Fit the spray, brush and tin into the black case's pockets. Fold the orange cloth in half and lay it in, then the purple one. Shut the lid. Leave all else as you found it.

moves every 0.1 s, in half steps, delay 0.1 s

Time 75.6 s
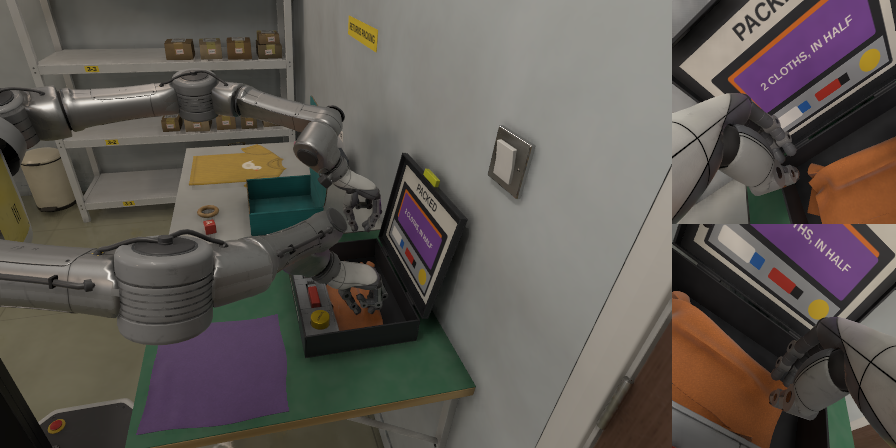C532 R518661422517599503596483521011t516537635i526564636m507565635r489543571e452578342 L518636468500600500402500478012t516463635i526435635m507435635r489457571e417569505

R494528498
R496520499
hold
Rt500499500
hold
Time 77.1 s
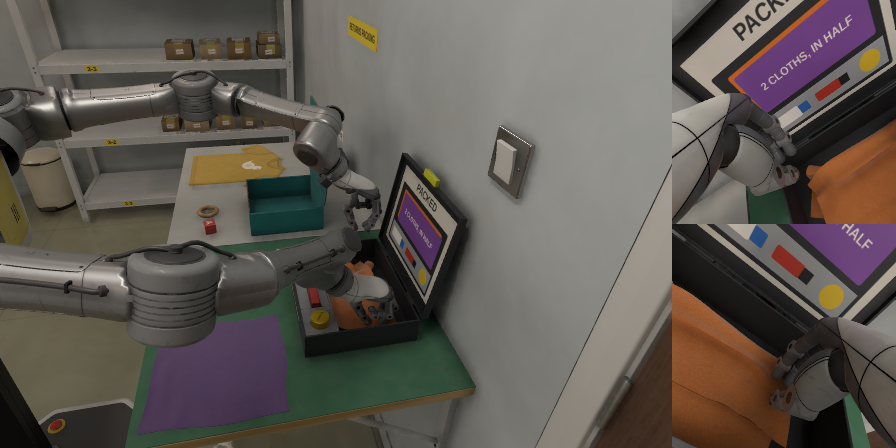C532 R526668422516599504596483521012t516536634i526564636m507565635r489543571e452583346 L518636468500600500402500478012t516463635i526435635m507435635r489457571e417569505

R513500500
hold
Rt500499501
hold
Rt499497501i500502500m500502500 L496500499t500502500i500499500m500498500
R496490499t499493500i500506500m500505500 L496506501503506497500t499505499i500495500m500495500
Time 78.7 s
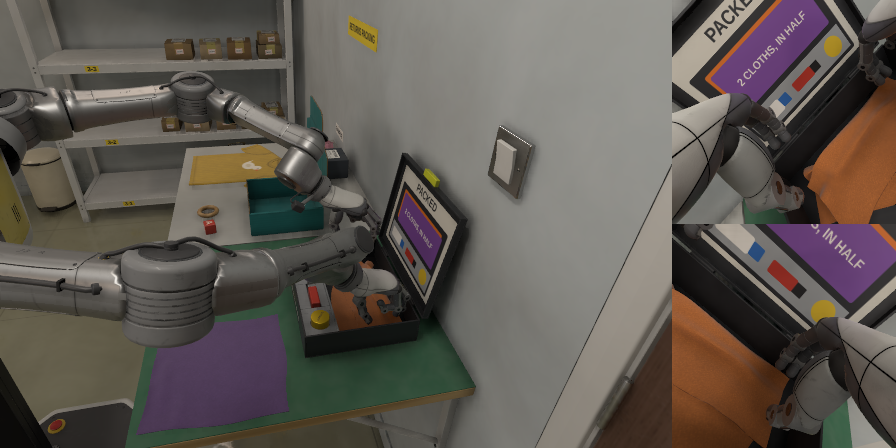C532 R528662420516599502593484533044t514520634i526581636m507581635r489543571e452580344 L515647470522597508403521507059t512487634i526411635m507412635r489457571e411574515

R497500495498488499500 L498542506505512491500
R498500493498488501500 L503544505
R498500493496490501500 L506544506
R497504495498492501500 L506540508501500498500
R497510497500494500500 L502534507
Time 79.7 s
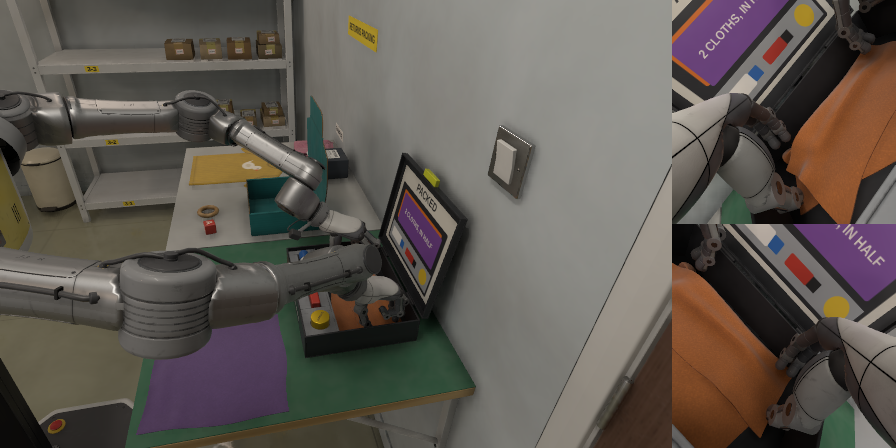C532 R528666419515599500588486546044t514520634i526581636m507581635r489543571e452582342 L517665472529595510405527517059t512487634i526411635m507412635r489457571e411585514

R496510499 L496508499
hold
hold
Rt500499501
hold
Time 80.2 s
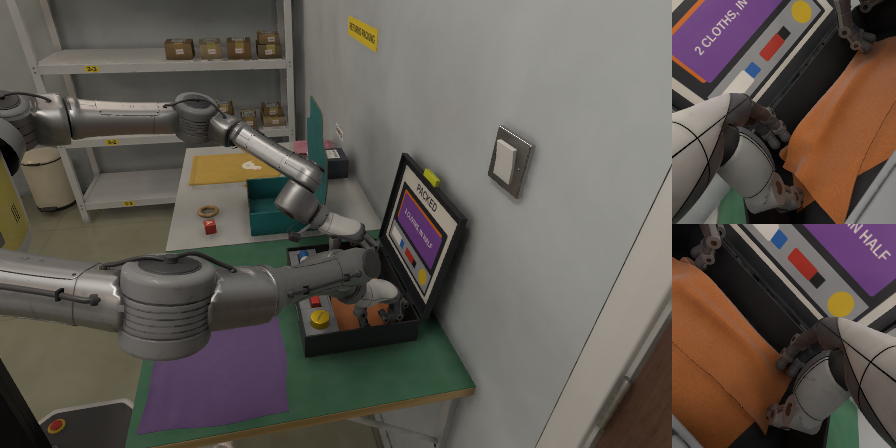C532 R528667419515599500588486546044t514521634i526581636m507581635r489543571e452584342 L517666472529595510405527517059t513486634i526411635m507412635r489457571e411586514

R496502501
R485502500 L489502496
R475502499 L479502494
R471502499 L473502492t500502500
R469502499t499497500 L473502492t499503500
R469502499t499496500 L473502492t499504500
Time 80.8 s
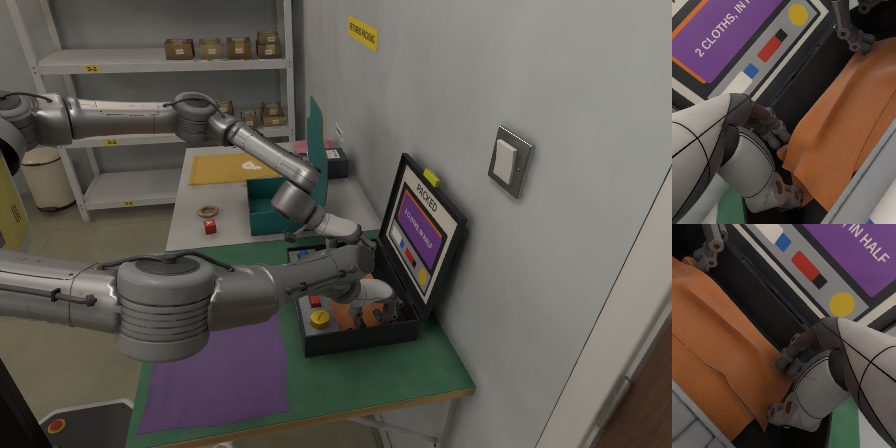C532 R524667419515599500588486546042t514522634i526581636m507581635r489543571e452582340 L514666471529595510405527517057t513485634i526411635m507412635r489457571e410586516

R469502499 L475500492
R471500498 L475500492t499505500
R473500498t499496500 L476500495
R482502499
L494500498
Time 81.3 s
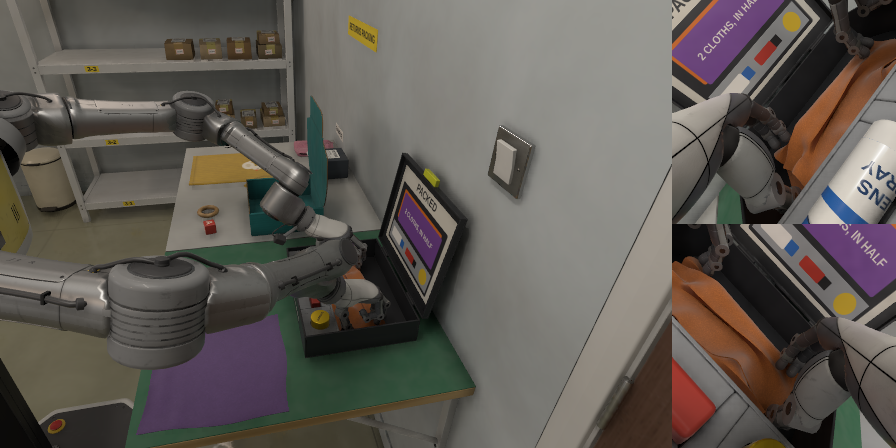C532 R517667418516599500588486546044t514520634i526581636m507581635r489543571e452581337 L508666470529595510405527517059t513487634i526411635m507412635r489457571e408587519

hold
Lt499503501
hold
R498498499t500500501i500499500 L496498499t500500501i500502500m500502500
R498486499 L498480499t501496500i500505500m500505500
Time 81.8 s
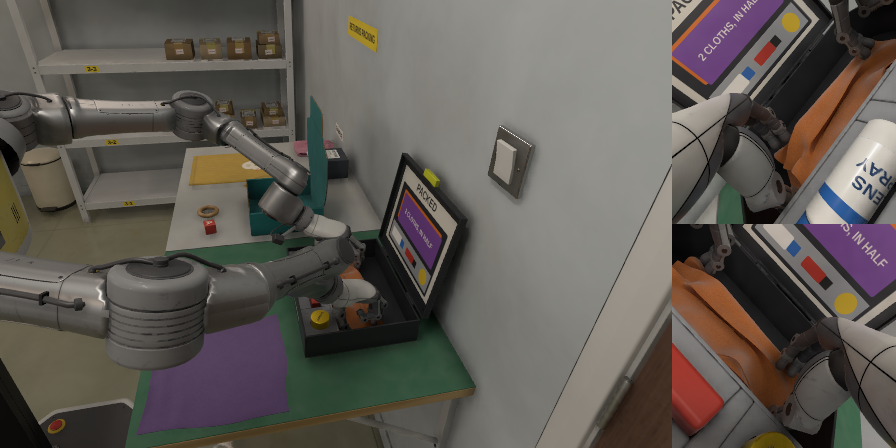C532 R517667418515599500588486546045t514520634i526581636m507581635r489543571e452580336 L508666469529595510405527517059t512487635i526411635m507412635r489457571e408587519

R500470500 L502458501499498502500
R504452501500502500500t500501500 L509438499496494505500i500505500m500505500
R506442502499504502500 L511432499495486509500t501496499i500504500
R511440504500510506500 L515438500494480513500t501496500
R521438506501516509500 L516450501491478516500t500492499i500503500m500504499r500500499
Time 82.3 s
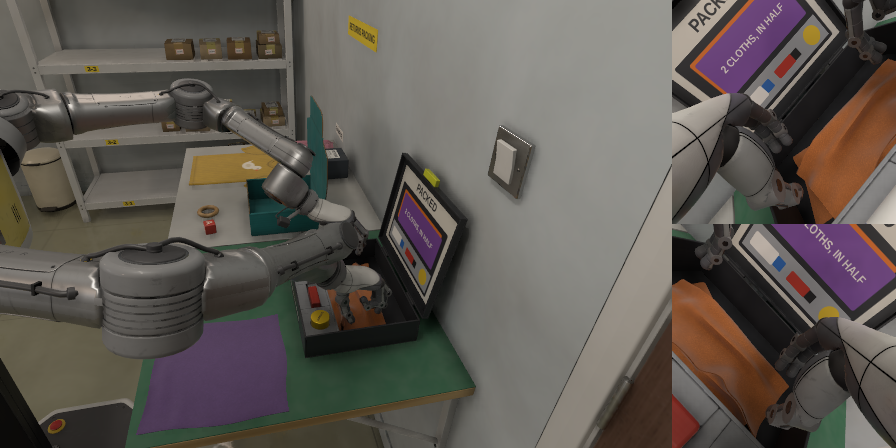C532 R518657419514599500589487544044t514520635i526580636m507581635r489543571e452575336 L510653470524597509403523509047t513482634i526419635m507419635r489457571e409579519

R525440506503520511500 L518456501490476518500t500499500i500501500m500501500r501500500
R524442505502520513500 L519458500490476520500t500498500i500501500m500501500
R522446505501520511500 L517456499490476518500t500502500i500499500m500498500r500500501
R520452504501518509500 L513458498491478516500t500501500m500499500
R513464504500514508500 L510466501494482513500
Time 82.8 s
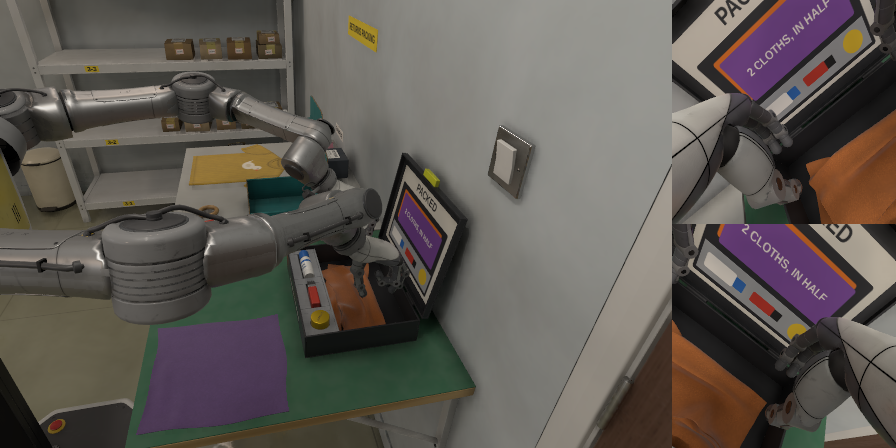C532 R525642420504600500596497527044t514520635i526580636m507581635r489543571e452569341 L514642470505600503401506486042t514478634i526420635m507420635r489457571e414573511

R510474503500510506500 L506476500495488509500
R504486501
hold
hold
hold
R478496485501500498500 L482496484
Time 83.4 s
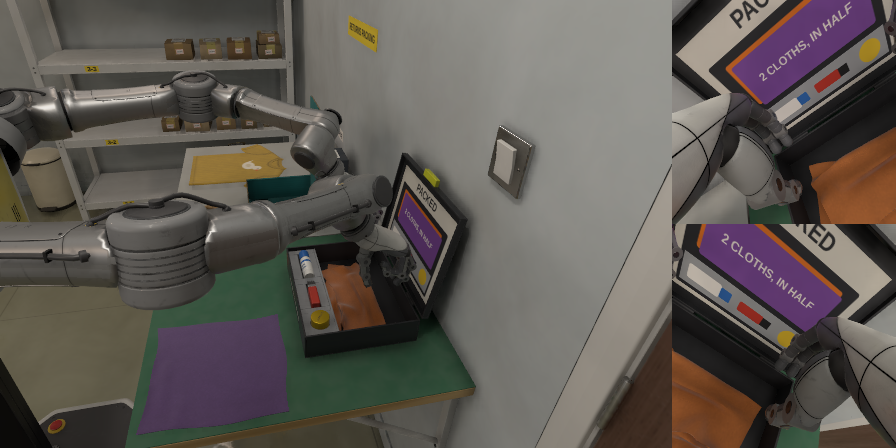C532 R527638421500600500598500521044t514520635i526580636m507581635r489543571e452567345 L516638470500600500402500479043t514479634i526419635m507419635r489457572e416571508

R456494472 L462494467501500498500
R434490457501500498500 L441492448
R418490448499500498500 L427494438501500498500
R411492441499500498500 L418502433501500498500
R409496443501502498500 L416506434501502498500
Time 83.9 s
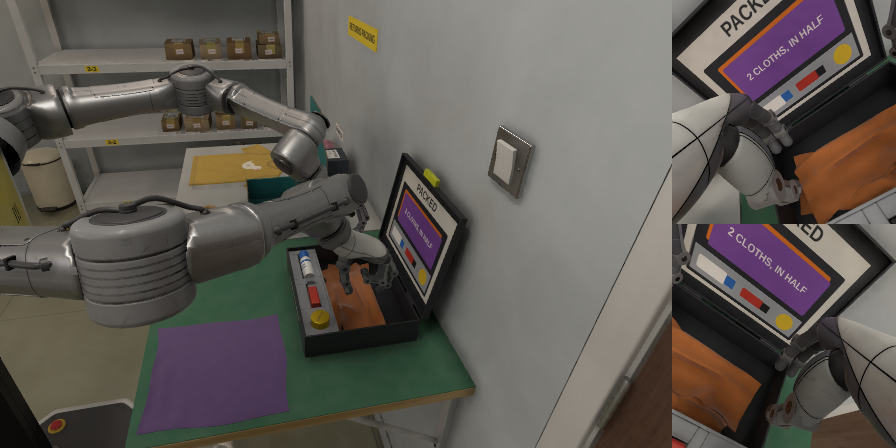C532 R514637413502600500598498521044t514521635i526580636m507581635r489543571e450561331 L505637460502600500402502478043t514479634i526419635m507419635r489457572e414567510

R409502443501502498500 L416512434501502498500
R409506443 L417518437
R409514441498500499500 L416524439502500499500
R409520441498500499500 L414526440
R411528443498500499500 L413530442501502498500
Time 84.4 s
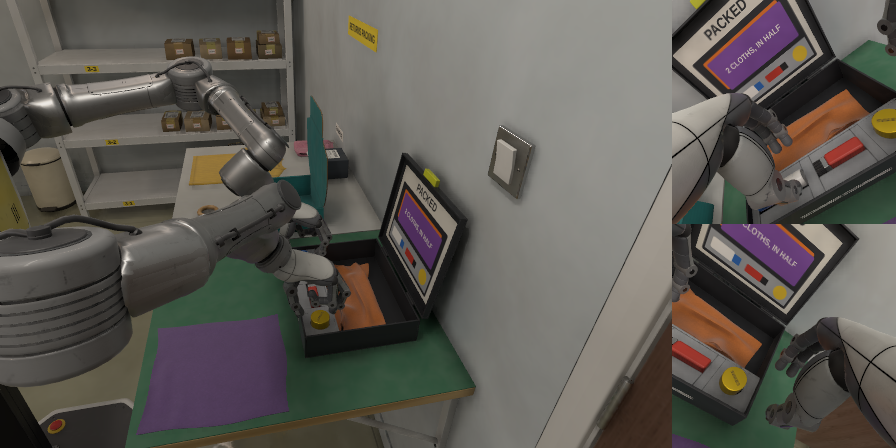C532 R491638397506600501598494520044t514521635i526580636m507581635r489543571e444556312 L483641443505600501402505479043t514479634i526419635m507419635r489457572e414564509

R412534446501500498500 L416536445501502498500
R415542449501502498500 L416540447501500498500
R417546449 L415540449501500498500
R419550450499500498500 L415540449501502498500
R421552451499500498500 L417540451501502498500
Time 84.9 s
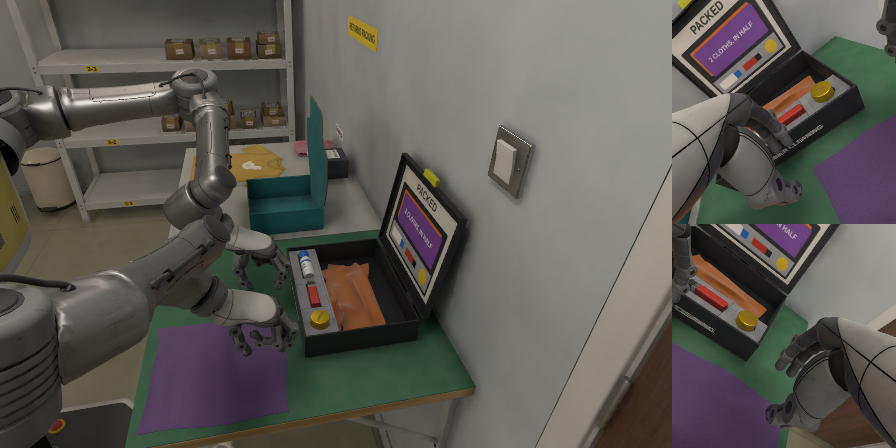C532 R469648382508600502598492520044t514521635i526580636m507581635r489543571e437560298 L461651427508600501402508480043t514479634i526419635m507419635r489457572e419569502

R424552454 L419538452501500498500
R429548457499502498500 L426534456502500499500
R445536468 L442528465502500499500
R463524478e494516492 L461518478
R480512490 L478508489
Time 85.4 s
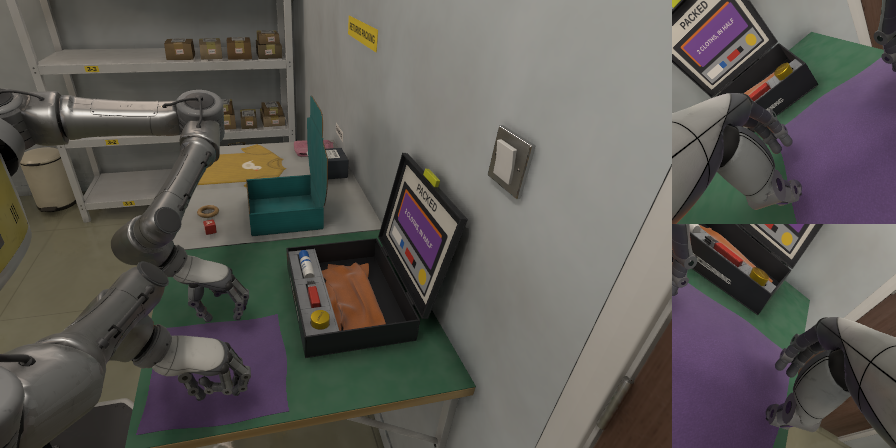C532 R450661370511599502598489519044t514521635i526580636m507581635r489543571e432570289 L442661415510599502402510480043t514479634i526419635m507419635r489457572e423579488

R492502500500500500500
hold
hold
hold
hold
hold
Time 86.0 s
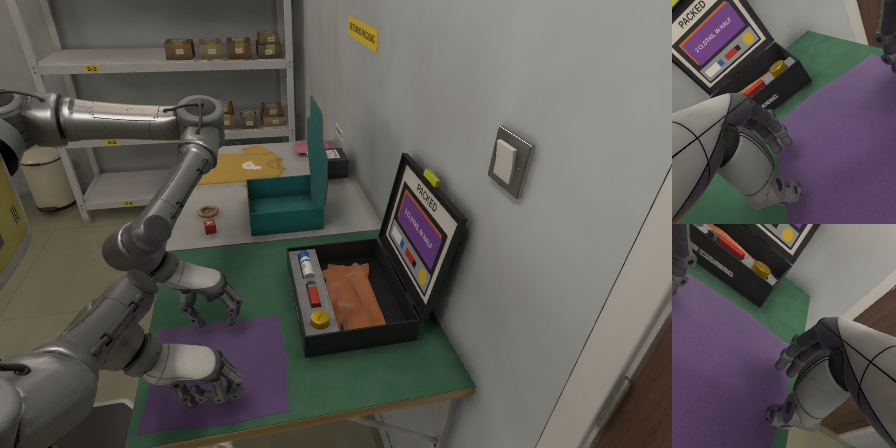C532 R448662368511599502598489519044t514521635i526580636m507581635r489543571e431570289 L439662414510599503402510481043t514479634i526419635m507419635r489457572e424581486

R499498502
hold
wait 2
R497508503 L497510503
R497518503 L497520503
R497522503 L497524503498502499500
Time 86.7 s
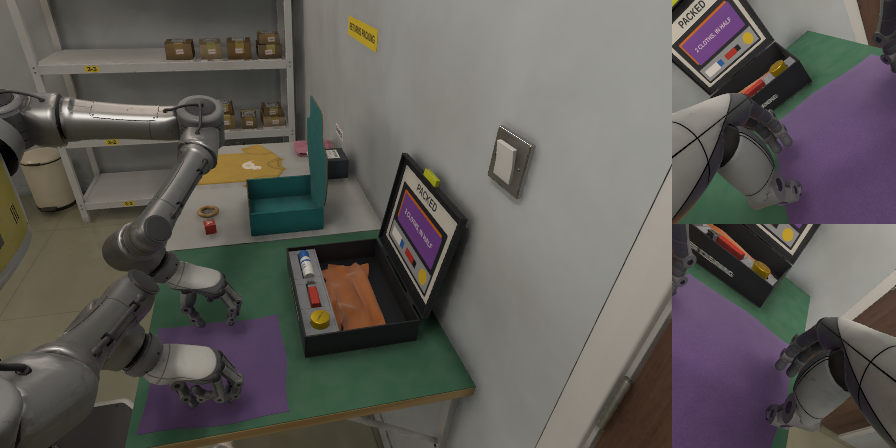C532 R448663369511599502598489519044t514521635i526580636m507581635r489543571e432571289 L439663414510599503402510481043t514479634i526419635m507419635r489457572e424581486

R495522503 L497524503
R495520503 L497522503
R499516504 L501518502
R513510504500500500500 L515510507
R531506507 L531504509
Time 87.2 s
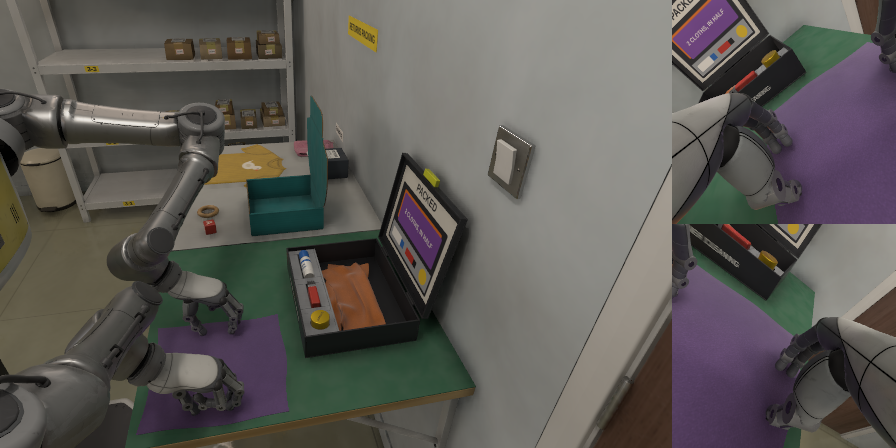C532 R448669369511599502598489519044t514520634i526580636m507581635r489543571e433575290 L439669414510599502402510481044t514479634i526419635m507419635r489457572e423585486

R543506509 L543506511
R550506509t502509499 L547506510t501494500
R548506508500500500500t502515499 L546506512500500500500t502489500
R542506507499500502500t503518499 L542506513499500502500t503485499
R528506504t503517499 L526506510t503482499
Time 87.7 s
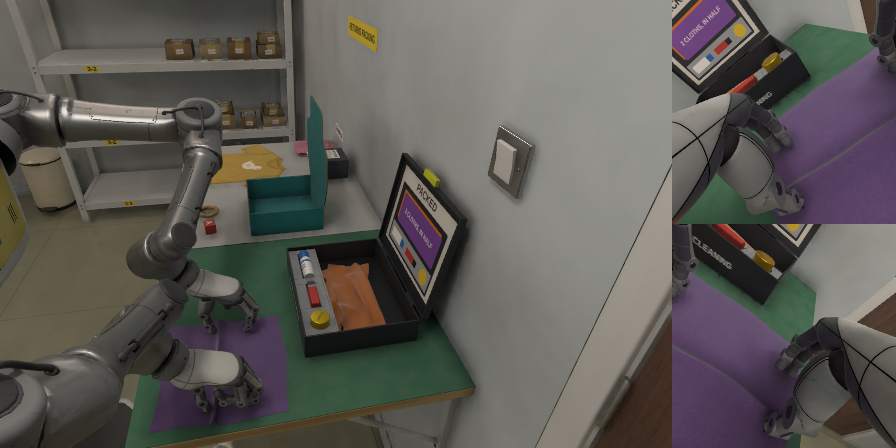C532 R457669371508600501598492519053t512511634i526580636m507581635r489543571e434573292 L448669415508600501402508481055t512490634i526419635m507419635r489457572e423583488

Rt503518498 L513504506t503481499
R504504501t503519498 Lt503482499
Rt501509499i500498500m500499500 Lt503485498
Ri499494499m500496499r500500499
R499502502501500498500t500503500i499493499m500495499r500500497 Lt501493499
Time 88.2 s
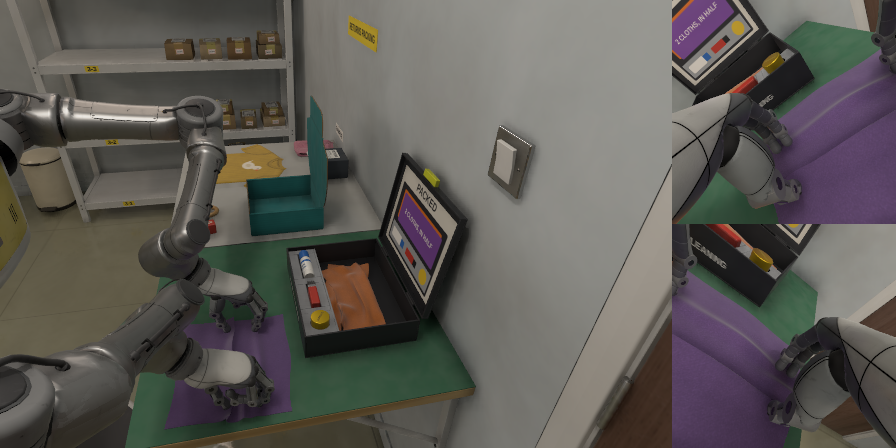C532 R460669371507600501598493519039t514525633i526580636m507581635r489543571e435573293 L452669417507600501402507481039t514475634i526419635m507419635r489457572e423582490

Rm500496499 Lt500497500i500501500m500501500
R498500501t500510498i500494499m500494499r500500497 L498500501t499503501i500504500m500504500
R496498501t500499501i501501501m500501501r500500503 L494498500t499504501
R494498500t500500501i500499501m500499501 L492498500t499505501i500504500m500504500
R490498499t500501501i500497501m500497501 L490500499i500504500m500504500
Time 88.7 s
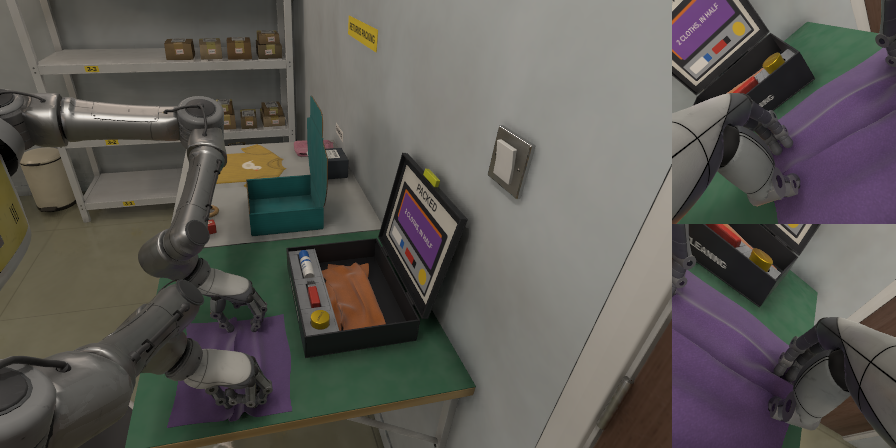C532 R460669371507600501598493519027t515529633i525571635m507574634r489543568e435573293 L452669417507600501402507481033t515472633i526423635m507423635r489457572e423582490

R487500500t500502501i500494500 L490500499i500504500m500504500
R489500501t500502501i500494500m500495500 L490500499i500504500m500504500
R491500501t500502501i500494500m500495500 L490500499i500504500m500504500
R492500500t500502501i500494500m500495500 L490500499i500504500m500504500
R492500500t500503500i500494499m500495500 L489500501i500504500m500504500
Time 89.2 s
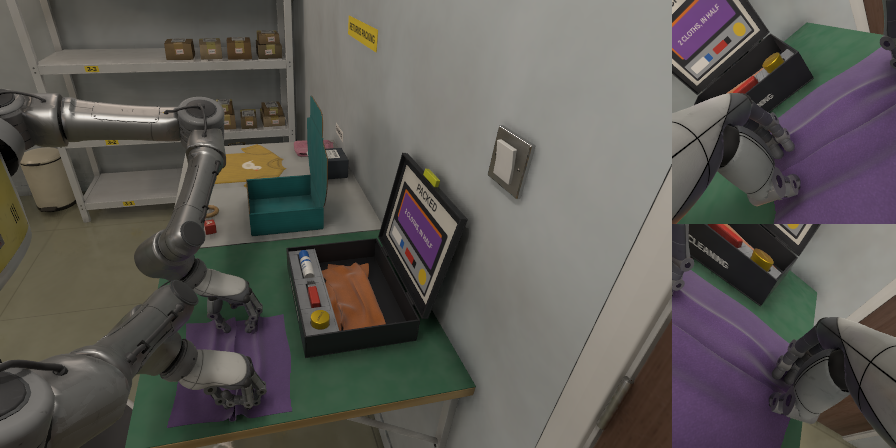C532 R458669371508600501598492519016t516535634i526565636m507569635r489543571e434573292 L450669416508600501402508481028t515473634i526429635m507429635r489457572e423583489

R491500501t501503500i500494499m500495500 L489502501i500504500m500504500
R491500501t501503500i500494500m500495500 L490502499i500504500m500504500
R491500501t500503500m500495500 L490502499i500504500m500504500e498514499
R492500500t500503501i500495500m500495500 L490502499i500504500m500504500e498512499
R490500499t500503501i500493499m500495500 L489502501i500505500m500504500
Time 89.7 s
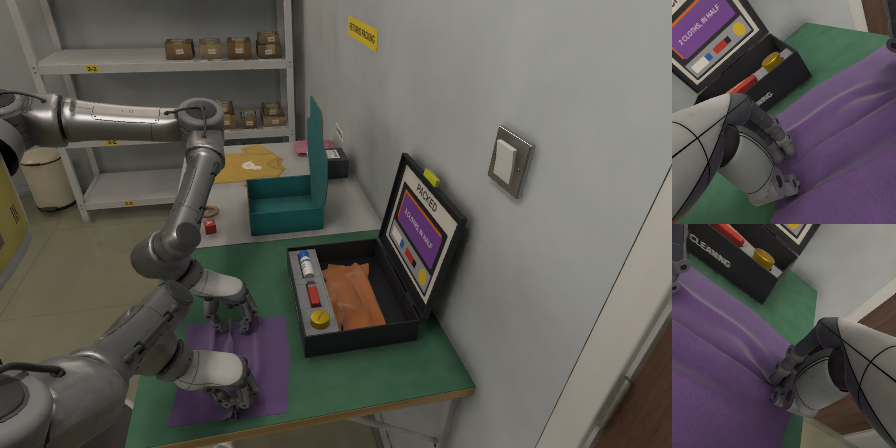C532 R457669371508600501598492519003t517540634i526558636m507561636r489543571e434574292 L448669416508600501402508481020t515472633i526435635m507435635r489457572e423583489

R490502499t501504500i499497499m500494500 L487502500i500505500m500504500
R490502499t501506499m500494499 Li500505500m500505500
Rt501506500m500495499 L492502500i500505500m500505500
R494502500t501507500m500497498 Li500505500m500505500
Rt501507498i499495498m499494497 Li500505499m500505500
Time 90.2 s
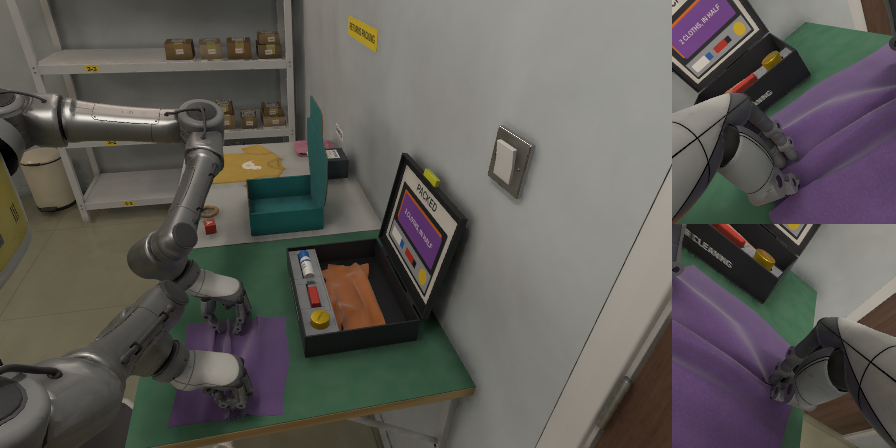C532 R456669371508600502598492519000t517543635i526557636m507558637r489543571e434574291 L447669416508600501402508481012t515471633i526443636m507443635r489457572e423584489

Rt502514494i498490497m499489495r500500498 Li500505499m500505500
Rt503522490i496486495m499485493r500500497 Lt500494500i499503499m500502499r500500499
Rt503525490i496486495m498485493r500500497 Lt501485497i497506497m499505496r500500497
Rt503524490r500500497 Lt502477494i496509496m499508495
Rt503524490i496487495r500500497 Lt501481494i498508497m499508496r500500497
